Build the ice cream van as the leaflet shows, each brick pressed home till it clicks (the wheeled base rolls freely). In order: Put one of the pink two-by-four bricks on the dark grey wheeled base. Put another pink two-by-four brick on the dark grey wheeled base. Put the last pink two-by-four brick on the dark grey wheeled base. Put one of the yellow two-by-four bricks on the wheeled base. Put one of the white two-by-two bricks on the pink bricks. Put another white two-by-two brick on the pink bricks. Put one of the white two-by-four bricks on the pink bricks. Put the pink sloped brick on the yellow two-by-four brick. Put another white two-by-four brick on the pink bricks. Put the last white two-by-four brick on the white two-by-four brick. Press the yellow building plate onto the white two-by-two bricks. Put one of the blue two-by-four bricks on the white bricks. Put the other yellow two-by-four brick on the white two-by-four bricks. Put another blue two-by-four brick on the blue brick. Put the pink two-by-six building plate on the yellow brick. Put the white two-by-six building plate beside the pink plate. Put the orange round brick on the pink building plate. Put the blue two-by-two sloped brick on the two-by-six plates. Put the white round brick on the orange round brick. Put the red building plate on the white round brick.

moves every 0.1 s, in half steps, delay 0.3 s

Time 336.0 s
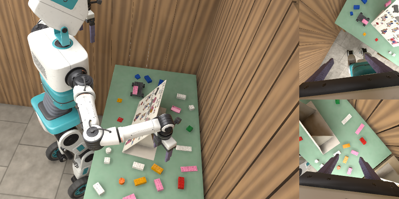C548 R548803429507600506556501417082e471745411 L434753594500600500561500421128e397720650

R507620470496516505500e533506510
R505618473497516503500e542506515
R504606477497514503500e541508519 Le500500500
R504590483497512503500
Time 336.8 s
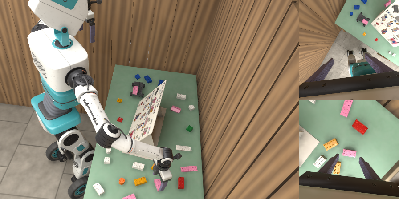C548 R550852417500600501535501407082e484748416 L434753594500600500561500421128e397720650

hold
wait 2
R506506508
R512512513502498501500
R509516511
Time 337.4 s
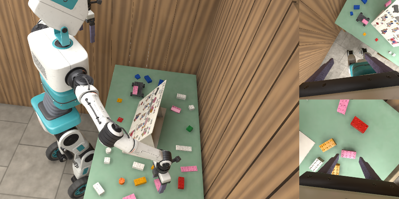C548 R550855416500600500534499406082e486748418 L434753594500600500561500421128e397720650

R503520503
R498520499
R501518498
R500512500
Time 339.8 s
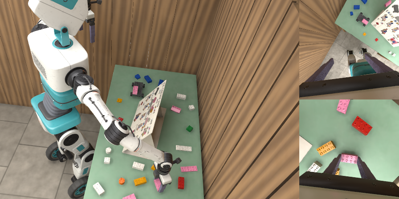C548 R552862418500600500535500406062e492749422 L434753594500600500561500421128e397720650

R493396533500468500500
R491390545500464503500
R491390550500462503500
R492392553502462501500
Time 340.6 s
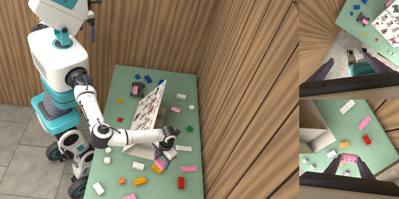C548 R550822431501600500567499425062e477745413 L434753594500600500561500421128e397720649

R488400566500460503500e539500520
R487408578500462503500e547500524
R484426594500462503500
R481448599500464503500
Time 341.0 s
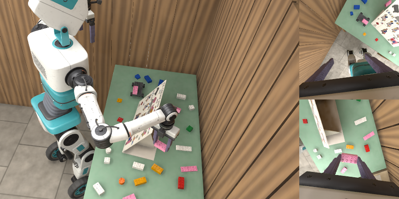C548 R547798443501600500585499448062e479745414 L434753594500600500561500421128e397720649

R486474575500474500500
R491492542502486501500
R493498523502492501500
R496500523502492501500
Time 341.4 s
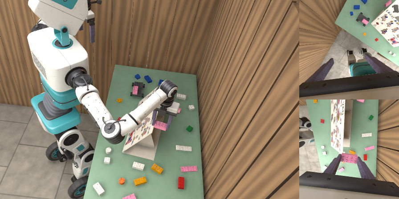C548 R544781462500600499597500474062e490745420 L434753594500600500561500421128e397720650

R496500526502492501500
R496498526500492500500
R496498523500492500500
R495500522500494500500
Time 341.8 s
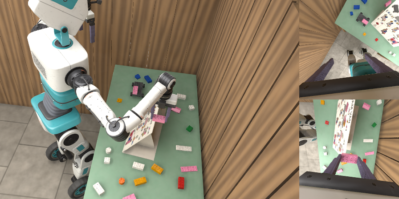C548 R542780469500600500598500482062e494745423 L434753594500600500561500421128e397720650

R496500523500494500500
R496498523500492500500
R495500522502492501500
R496502520503494500500
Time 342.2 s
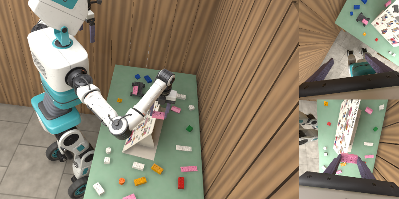C548 R542780475500600500599500488062e496744425 L434753594500600500561500421128e397720650

R497500519500494500500
R497498519500494500500
R497498519500494500500
R496500517500494500500
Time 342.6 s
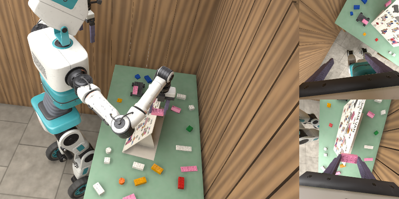C548 R541780480500600500600500493062e498744426 L434753594500600500561500421128e397720650

R496500517500494500500
R497500519500494500500
R497500519500494500500
R497500519500494500500
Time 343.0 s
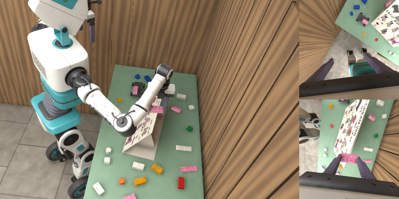C548 R540779484500600500600500498062e501744429 L434753594500600500561500421128e397720650

R496500517500496500500
R496500517500496500500
R495500522500494500500
R490500555500482500500
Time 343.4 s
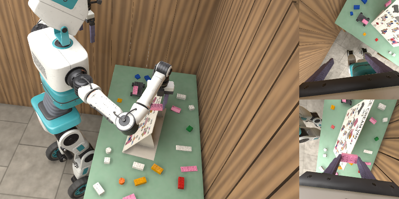C548 R539779488500600500600500503062e503744431 L434753594500600500561500421128e397720650

R484500596500470500500e546490560
R479500618500464500500e553486576
R479498621500462500500e551486585
R477500620502462501500e541470585
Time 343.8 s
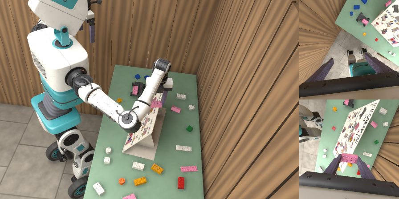C548 R538779495500600500599500510062e507744435 L434752593500600500561500421128e397720650

R479500618503462500500e531458587
R479504618503462500500e524460589
R479512618503462500500e521474596
R480530614501462498500
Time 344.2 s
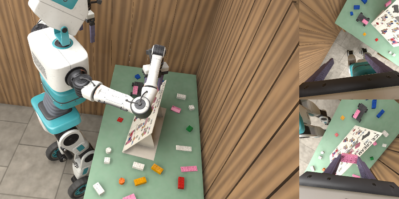C548 R533779522499600499592501538062e518739454 L434752594500600500561500421128e397720650

R480552607501464498500
R485572592503464500500
R487590578503462500500
R487600568503462500500
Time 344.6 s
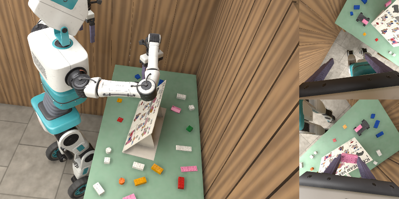C548 R528783548500600499577501564062e523733476 L434753594500600500561500421128e397720649

R490604562502462501500
R491608560502462501500
R492608559503462500500
R492608556501462498500
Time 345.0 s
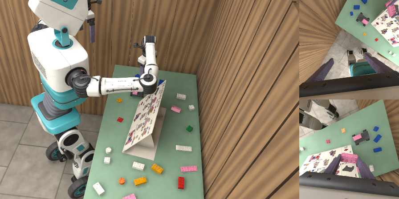C548 R525801566500600499556501583062e524741492 L434753594500600500561500421128e397720649

R492606553501464498500
R492598546503468500500
R496586533503472500500
R500566518503480500500
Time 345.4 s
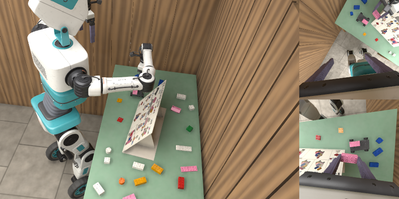C548 R522825579500600498529502596062e522752505 L434753594500600500561500421128e397720649

R502548507501490498500
R502528501501496498500
hold
hold
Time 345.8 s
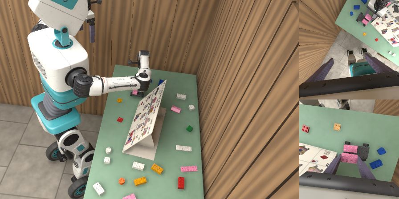C548 R521843587500600499508501600062e518761514 L434753594500600500561500421128e397720649

hold
hold
hold
hold
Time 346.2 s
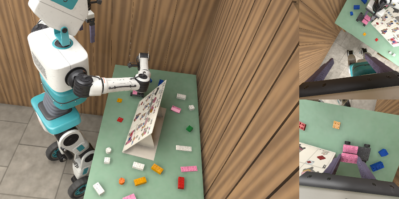C548 R521847587500600500507500600062e517763514 L434753594500600500561500421128e397720650

R502504501
R503508500
R500516500
R500522500
R498522499
R498516499
R499512502
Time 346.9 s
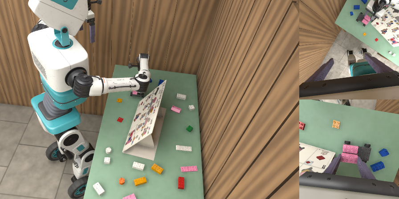C548 R521849587500600500507500600062e517764515 L434753594500600500561500421128e397720650

R499510502
hold
hold
hold
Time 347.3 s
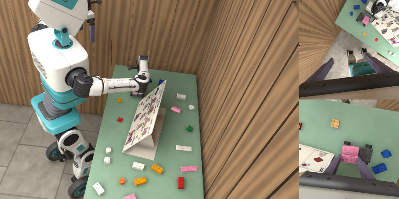C548 R521853587500600500507500600062e516766515 L434753594500600500561500421128e397720650

hold
hold
R500510500
R500520500
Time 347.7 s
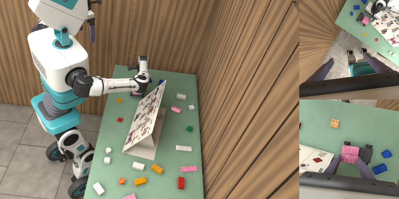C548 R521853587500600500507500600062e516766515 L434753594500600500561500421128e397720650

R500530497
R500538494
R500534494
R499532492
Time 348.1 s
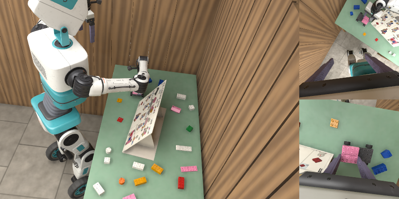C548 R521853588500600500507500600062e516766516 L433752593500600500561500421128e397720650

R499518492
R499504492
R500502494
hold
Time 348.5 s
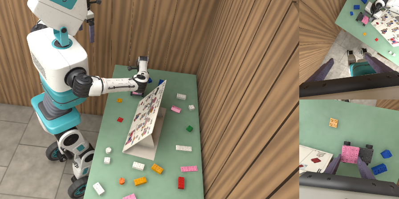C548 R521854588500600500507500600062e515767516 L433753593501600500561500421128e397720650

hold
hold
hold
R500502500499500502514
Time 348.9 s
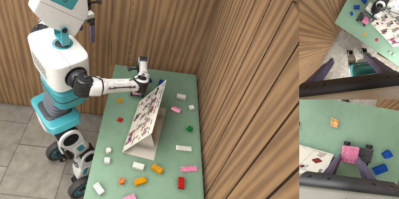C548 R521854587500600500507500600062e516767515 L434753594500600500561500421128e397720650

hold
hold
hold
hold
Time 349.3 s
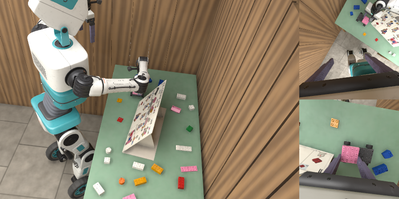C548 R521854588500600500507500600062e516767515 L434752594500600500561500421128e397720650

hold
hold
hold
R500476500
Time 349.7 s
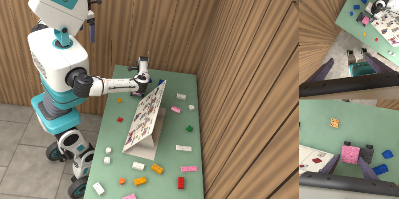C548 R521854587500600500507500600076e516767515 L434753594500600500561500421128e397720650

R498454493
R495444462500508500500e525464461
R491448427500514500500
R486462399500516500500
R483476381499518502506
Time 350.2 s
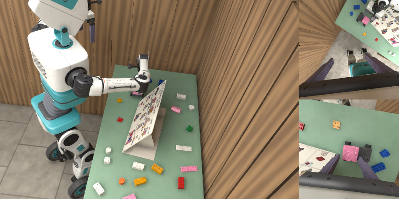C548 R521848586500600500508500600076e517764514 L434753594500600500561500421128e397720650

R483484375499520502500
R481488374499520502500
R481488374499518502500
R481488374497518503500
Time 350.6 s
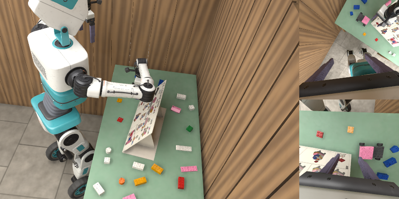C548 R518840563501600500521499598076e524758493 L434753594500600500561500421128e397720650

R481488374497518503500
R480486375497518500500
R480486375497520500500
R481488374499520502500
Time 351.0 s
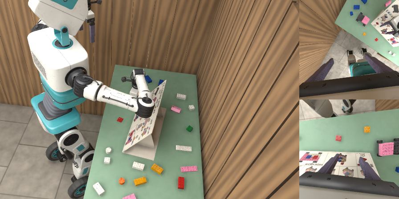C548 R513837535500600501534499594082e522755465 L434753594500600500561500421128e397720650

R483488375499520502500
R481486374499518502500
R481486374499518502500
R481486377497518500500e365476415
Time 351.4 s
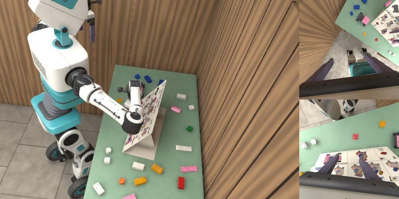C548 R509833508501600501548499588082e509751437 L434753594500600500561500421128e397720650

R483488378497518500500e358482435
R481488377499520502500
R483488375499520502500
R484490376499518502500e367478487
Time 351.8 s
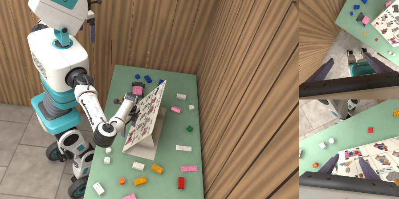C548 R505830480501600500559499580082e481745415 L434753594500600500561500421128e397720650

R490498376499518502500e391484499
R495508376497518500500e417484506
R504520378497518500500e445494506
R514532381497520500500e475506502
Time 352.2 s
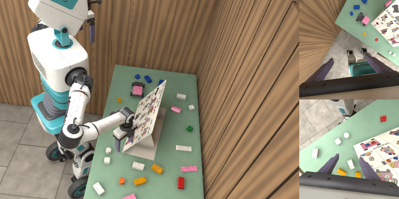C548 R501828453500600501570499571082e448739407 L434753594500600500561500421128e397720649

R522544385500520500500e498516499
R526552389500518500500e517522496 L500500500
R526556391497518500500e531528495
R530556397496518499500e534534494
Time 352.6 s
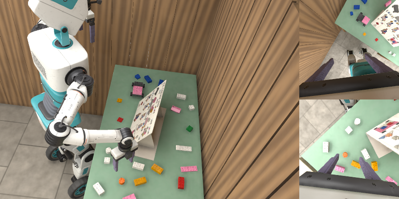C548 R503833426500600501580500560082e435738409 L434752594500600500561500421128e397720650

R525556414498516499500
R520556433498512499500
R514548459497508500500
R509536484497506500500
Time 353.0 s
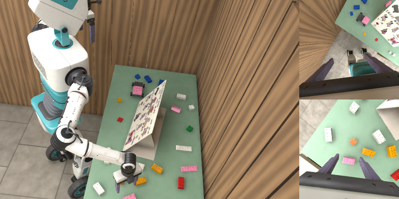C548 R508846402499600501588500548082e440745407 L434752594500600500561500421128e397720650

R504520495
hold
R502500501498500499500
hold
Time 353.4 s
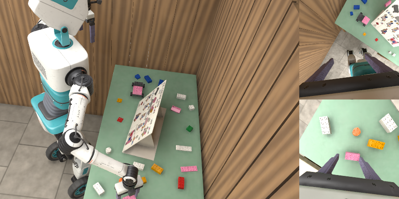C548 R510855394499600500590501543082e447750407 L434753594500600500561500421128e397720650

hold
hold
R512504508
R521510512
R516516509
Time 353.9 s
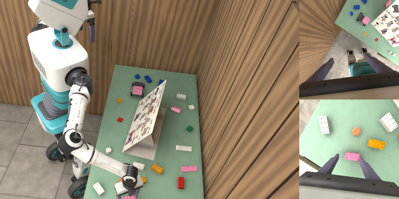C548 R510855395500600500590500543082e447750407 L434753594500600500561500421128e397720650

R506520502e507516501
R500520500
R500518500
R500512500
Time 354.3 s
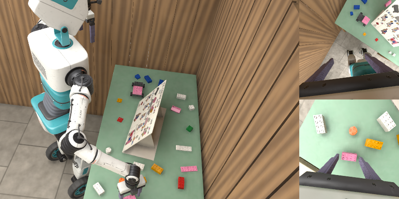C548 R513858396500600500590500543082e450751407 L434753594500600500561500421128e397720650

R500508500
hold
hold
R500500500500500500460
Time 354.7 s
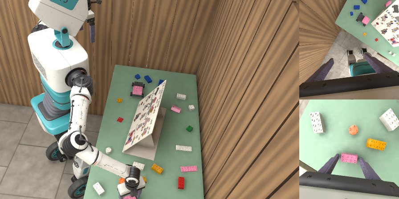C548 R513861396500600500590500543082e451754407 L434752594500600500561500421128e397721649

R500500500500500500460
R500500500500500500460
R500500500500500500460
R500500500500500500490
R500500500500500500490
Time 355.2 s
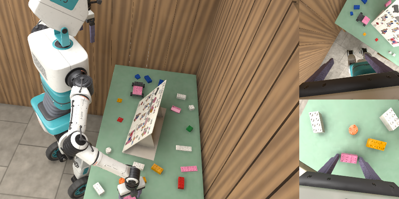C548 R513862396500600500590500543079e451754407 L434753594500600500561500421128e397721649

R500500500500500500490
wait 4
R500478500
R500452503
R499430517
R499414536500504500500e467466498
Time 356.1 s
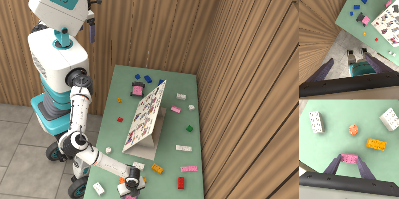C548 R513861396500600500590500543062e451754407 L434753594500600500561500421128e397721649

R501408558500506500500e469468500 Le499496502
R502412575502506501500e480464502
R501416585502506501500e490470502
R502416588502506501500e493476502
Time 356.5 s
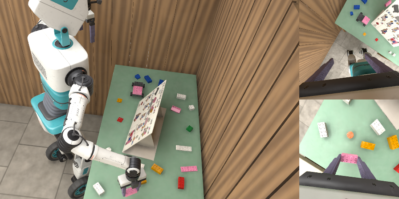C548 R514844402500600499591500541062e446747407 L434752594500600500561500421128e397720649

R500416587502506501500e499480502
R500416589502508501500e507484501
R500416589502508501500e516488500
R503416589502506501500
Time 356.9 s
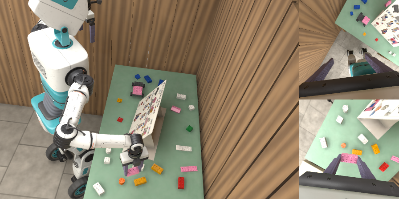C548 R514825420500600499593500537062e442740408 L434753594500600500561500421128e397720650

R502416588502506501500
R500416589502506501500
R502418591503506500500
R503420592502506501500
